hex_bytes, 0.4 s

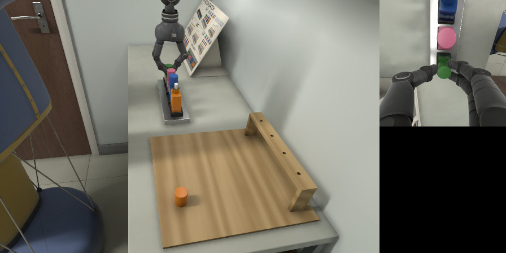R -58 428 927, 0 100 0, -98 0 -18, 18, tips 0 -21 175, 15 19 177, -15 22 177. Base. Camera 531, 3 62 78, 100 -5 0

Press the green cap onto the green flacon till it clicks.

7F97F477C800800800D7280065B8C4800958881800951876800800800
